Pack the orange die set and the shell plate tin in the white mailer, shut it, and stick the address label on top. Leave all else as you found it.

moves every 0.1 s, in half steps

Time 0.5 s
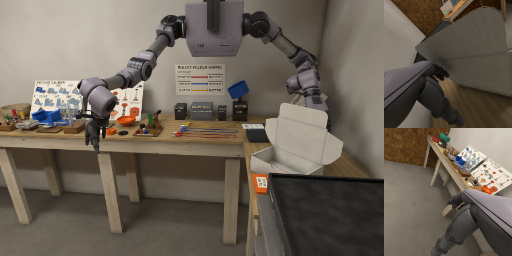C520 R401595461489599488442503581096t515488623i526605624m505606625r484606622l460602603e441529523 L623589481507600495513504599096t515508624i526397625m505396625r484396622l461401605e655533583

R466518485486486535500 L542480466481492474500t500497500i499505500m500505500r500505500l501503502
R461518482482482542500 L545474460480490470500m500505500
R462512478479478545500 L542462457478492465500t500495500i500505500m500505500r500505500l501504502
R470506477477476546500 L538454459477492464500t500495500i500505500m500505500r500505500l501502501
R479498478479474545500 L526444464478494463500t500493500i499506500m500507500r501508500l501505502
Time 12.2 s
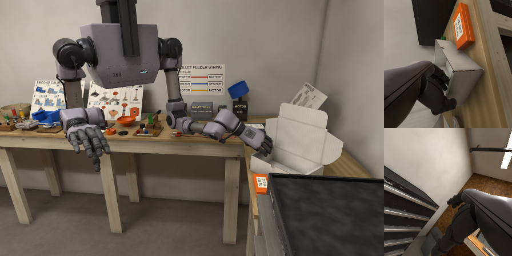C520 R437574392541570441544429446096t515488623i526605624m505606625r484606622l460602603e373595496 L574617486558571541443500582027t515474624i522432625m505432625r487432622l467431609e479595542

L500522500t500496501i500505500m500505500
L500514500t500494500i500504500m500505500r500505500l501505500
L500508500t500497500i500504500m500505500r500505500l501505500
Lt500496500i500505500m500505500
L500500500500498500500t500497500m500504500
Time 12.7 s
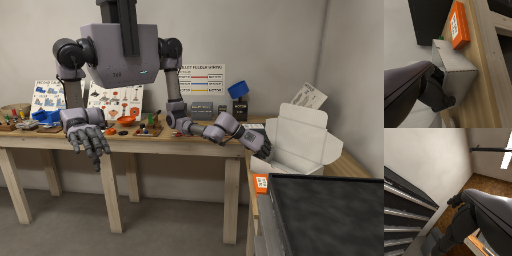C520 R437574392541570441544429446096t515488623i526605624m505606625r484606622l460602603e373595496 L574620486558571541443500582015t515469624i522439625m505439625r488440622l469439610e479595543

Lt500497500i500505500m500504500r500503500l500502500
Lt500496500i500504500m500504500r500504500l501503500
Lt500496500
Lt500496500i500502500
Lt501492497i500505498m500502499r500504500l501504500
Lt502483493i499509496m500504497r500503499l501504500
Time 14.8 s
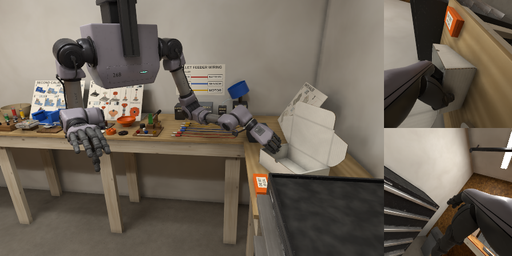C520 R437574392541570441544429446096t515488623i526605624m505606625r484606622l460602603e373595496 L592619495569571513482499598004t515463623i521443625m505444625r488444621l471447610e501589571

L556502527499540499500
L548504521499532501500
L541502517499526501500
L529502511500520500500
L518504508500512500500
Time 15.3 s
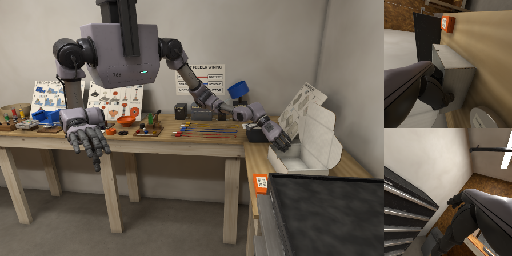C520 R437574392541570441544429446096t515488623i526605624m505606625r484606622l460602603e373595496 L604620500571570492511500599004t515463623i521443625m505444625r488444621l471447610e517578583

L508502503499506501500
L501502501t502484494i499510496m500505498r500502499
Lt500495498i500503499m500502499r500501500
Lt500501500i500499500m500499500r500499500
Ll500499500
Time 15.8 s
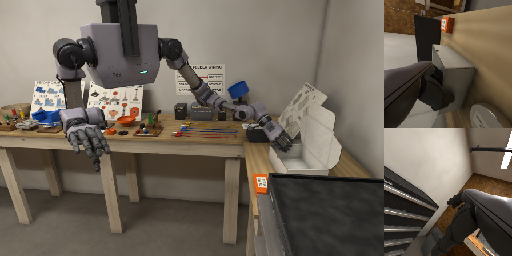C520 R437574392541570441544429446096t515488623i526605624m505606625r484606622l460602603e373595496 L605620500570571490514500599007t515464623i521442625m505443625r488444622l471447610e518577584

Li500499500m500499500r500499500l500498500
Lt500501500m500499500r500499500
Lt500502500i500498500m500497500r500498500l499497500
Lt500502500m500498500r500498500
hold
Lt500504500i500496500m500496500r499494500l499495500
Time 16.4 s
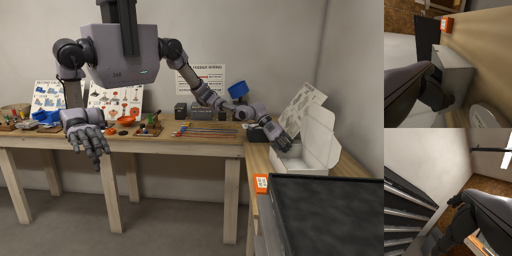C520 R437574392541570441544429446096t515488623i526605624m505606625r484606622l460602603e373595496 L605620500570571490514500599012t515467623i522439625m505440625r488441622l470443610e518577584

Lt500504501l498492500
Ll498492500
Lm500498500r500498500
Lt500501500i500499500
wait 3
L500498500t500502500i500498500m500498500r500498500l500498500
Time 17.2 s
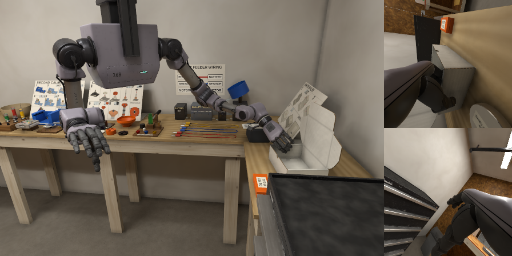C520 R437574392541570441544429446096t515488623i526605624m505606625r484606622l460602603e373595496 L605620500570571490514500599021t515471624i522435625m505435625r488435622l468434610e518577584

L500494500
L501488501t500505500i500495500m500495500r500495500l499495500
L500480500t500502500i500498500m500498500r500498500l500498500
L500472500t500504500i500496500m500496500r500496500l499496500
L500464500t500506500i501494500m500494500r499494500l499494500
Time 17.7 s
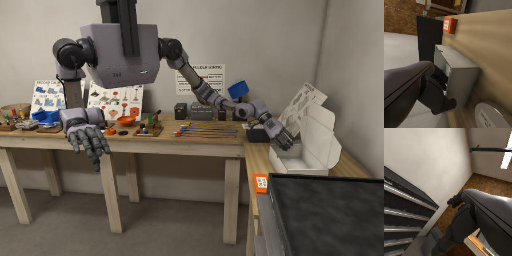C520 R437574392541570441544429446096t515488623i526605624m505606625r484606622l460602603e373595496 L605616500570571490514500599029t515475624i522431625m505431625r487431622l467430610e520575586

L500462500t500509500i501491500m500491500r499491500l498491500
L500464500l499494500
L500470500
L500480500
L500490500
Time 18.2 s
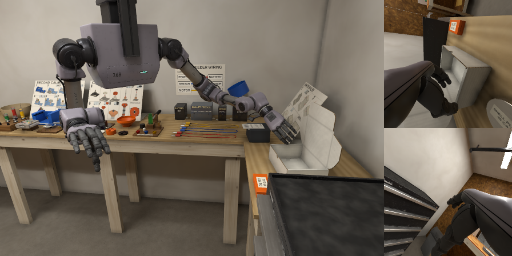C520 R437574392541570441544429446096t515488623i526605624m505606625r484606622l460602603e373595496 L605607500570571490514500599047t515484624i523422625m505422625r486422622l465422610e523570589

L500498500
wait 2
Lt500501500i500499500m500501500
Lt500507501i501492501m500510497r500506498l500501500
Lt500517501i502483501m500528479r502522488l503516497
Lt500523500i502477500m500530463r502534468l507535482
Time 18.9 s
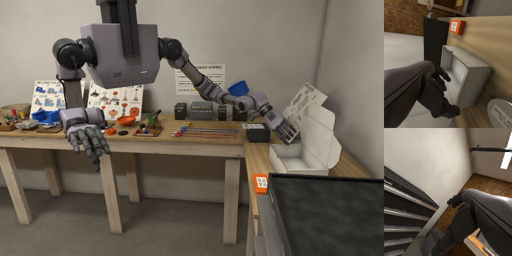C520 R437574392541570441544429446096t515488623i526605624m505606625r484606622l460602603e373595496 L605607500570571490514500599054t515495625i524409627m505443612r488438614l468433608e523570590

Lt500521498i501484499m500522460r502529454l507538460
Li501490498m500508472r501515462l504522455
Lm500501488
Lm500500494r500501493l500500490
Lr500500495l500499497
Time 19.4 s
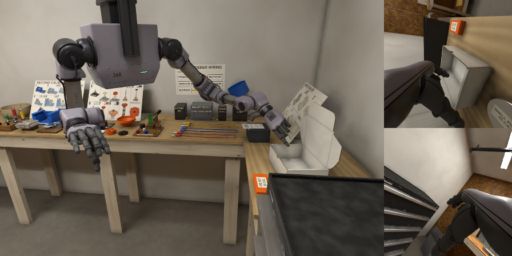C520 R437574392541570441544429446096t515488623i526605624m505606625r484606622l460602603e373595496 L605607500570571490514500599071t515512623i526397625m505456576r489460569l473463561e523570590

L501500501501498501500i500499500
L503502506501492504500
L504502510503482509500t500499500
L504504516503474511500
L505502520502466514500i500501500
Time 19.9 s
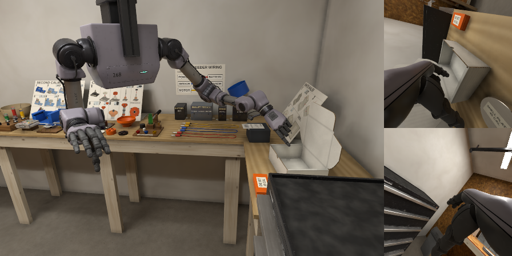C520 R437574392541570441544429446096t515488623i526605624m505606625r484606622l460602603e373595496 L606607503566575500501499600070t515511623i526396625m505456575r489460566l473462560e523571588

L508502526501458516500
L509500527500452514500t500499500
L508498529498450513500
L505492528498450510500
L505490528496448507500
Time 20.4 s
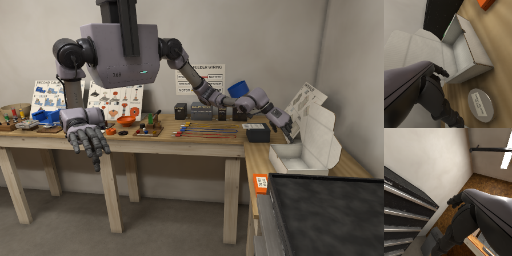C520 R437574392541570441544429446096t515488623i526605624m505606625r484606622l460602603e373595496 L607607512548584527454498589068t515510623i526397625m505456575r489460566l473462560e522575583

L505488526494450503500
L502486526493450501500
L501484524492452500500
L502486520493458498500
L501490516496468498500
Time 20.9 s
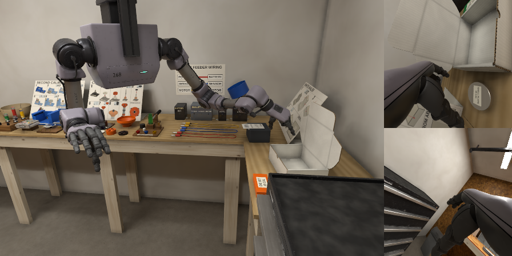C520 R437574392541570441544429446096t515488623i526605624m505606625r484606622l460602603e373595496 L607604519533586538421504561068t515510623i526397625m505456575r489460566l473462560e521578577

L500492511497478497500
L500494506499488499500
hold
L500500500
hold
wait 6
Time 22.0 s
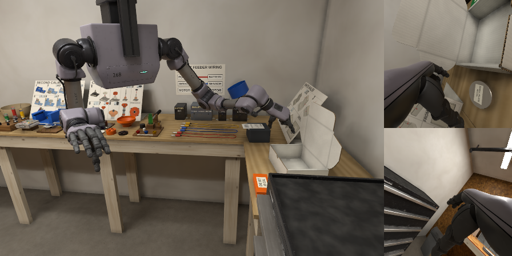C520 R437574392541570441544429446096t515488623i526605624m505606625r484606622l460602603e373595496 L607603520531587539416505555068t515510623i526397625m505456575r489460566l473462560e520579575

L500514500
L500532500
L500556500
L501574499
L499578499
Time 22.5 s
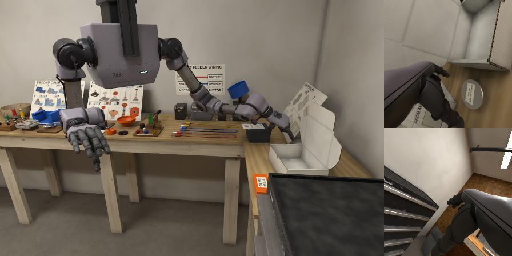C520 R437574392541570441544429446096t515488623i526605624m505606625r484606622l460602603e373595496 L607614520530587540416505555068t515510623i526397625m505456575r489460566l473462560e516582572

L499572499
L500562500
L500544500
L500528500
L500514500t500494501i500504501
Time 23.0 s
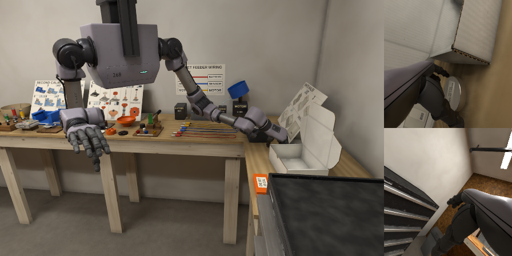C520 R437574392541570441544429446096t515488623i526605624m505606625r484606622l460602603e373595496 L607629520531587539416505555068t515510623i526397625m505456575r489460566l473462560e512585569

L500508500t500491501i499508501
Lt500491501
Lt500493500
L499502501t500494500i499505500
Lt500494500
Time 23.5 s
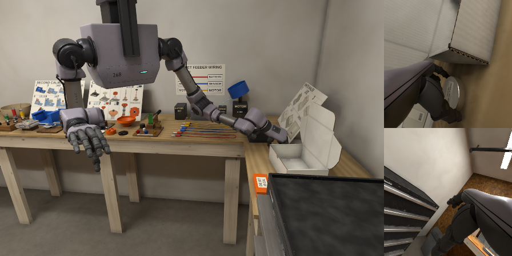C520 R437574392541570441544429446096t515488623i526605624m505606625r484606622l460602603e373595496 L607629520531587539416505555055t514499624i525403626m505456575r489460566l473462560e511586568

Lt500498500i499505500
Li500506500
hold
Lt501494501i500505501m500500499
Lt501486500i499511501m500500497r500499498l500500498
Lt502478500i499519501r500500497
Li498521500m500500497r500500497l500500497
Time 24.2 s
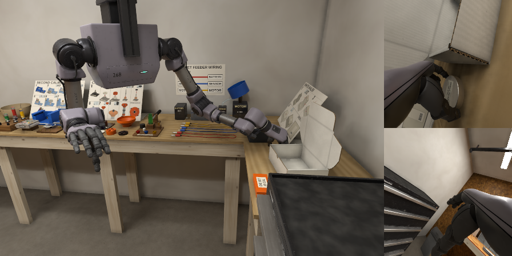C520 R437574392541570441544429446096t515488623i526605624m505606625r484606622l460602603e373595496 L608629520531587539416505555048t514495624i525407625m505456572r489460564l473462558e511586568

Lt502480499i498522500m500500497r500500497
Li498521500m500500497r500500497l500500498
Lm500500497r500500497l500500498
Lm500500497r500500497l500500498
L499502501
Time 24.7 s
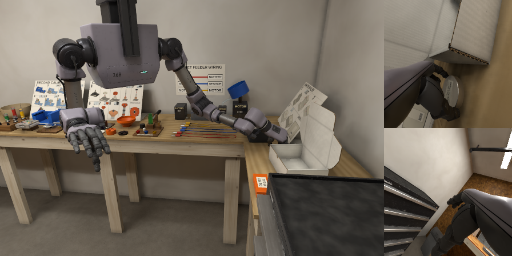C520 R437574392541570441544429446096t515488623i526605624m505606625r484606622l460602603e373595496 L607629520531587539416506555048t514494625i525407626m505456567r489460559l473462555e511586568

L499498501m500500497r500499497l500499498
L499490501
L500474500i498522500m500500497l500499498
L503456500m500499498r500499499l500499498
L503440500
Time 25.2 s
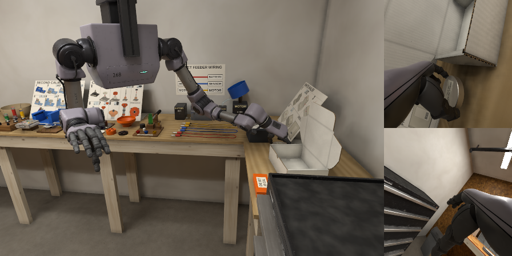C520 R437574392541570441544429446096t515488623i526605624m505606625r484606622l460602603e373595496 L607622520531587539416505555048t514494624i525407626m505456563r488458556l472461552e513584570

L501434499
L500428497
L500430492
L501440477500498500500
L501456460500494500500
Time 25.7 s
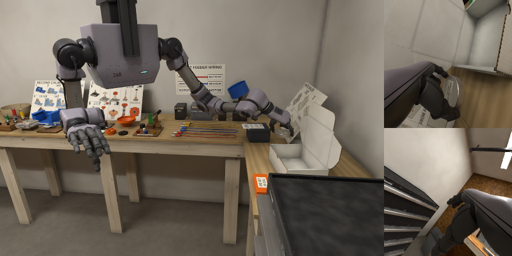C520 R437574392541570441544429446096t515488623i526605624m505606625r484606622l460602603e373595496 L607605517531587539416505554048t514494624i525407626m505455563r488458556l472461551e518581571

L502478441500492500500
L502492424500492500500
L501498414500492500500
L501502414501492499500
L499504418501492499500
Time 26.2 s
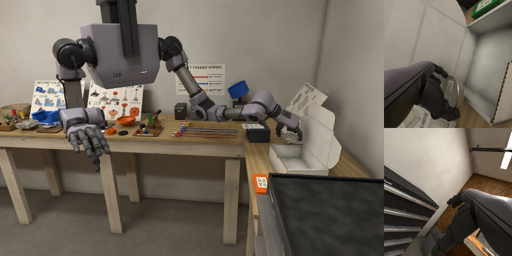C520 R437574392541570441544429446096t515488623i526605624m505606625r484606622l460602603e373595496 L608604496527587542412505547048t514494624i525407626m505455563r488458556l472461551e516584543

L498504428500494500500
L500502448500496500500
L501500469
L500500483499498499500
hold
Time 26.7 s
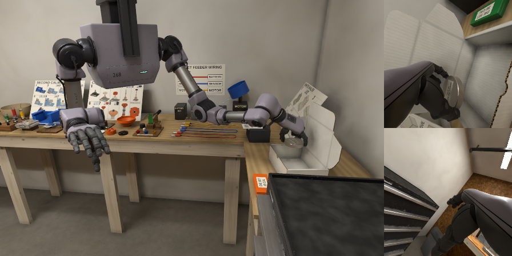C520 R437574392541570441544429446096t515488623i526605624m505606625r484606622l460602603e373595496 L608604485526587543410505544048t514494624i525407626m505455563r488458556l472461551e515581528

hold
hold
hold
L501506501
L500516500t504480499r500499500l500499500
L500532500
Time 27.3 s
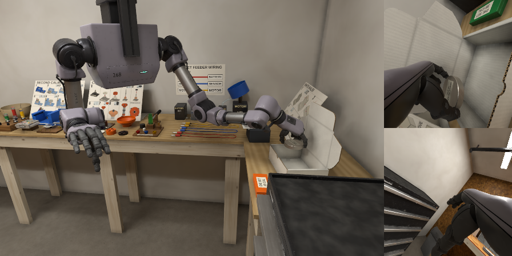C520 R437574392541570441544429446096t515488623i526605624m505606625r484606622l460602603e373595496 L608607485526587542410505544048t514494625i525407626m505455563r488457556l472460551e514581529

L500544500
L500554500
L500556500
L500556500
L500554500
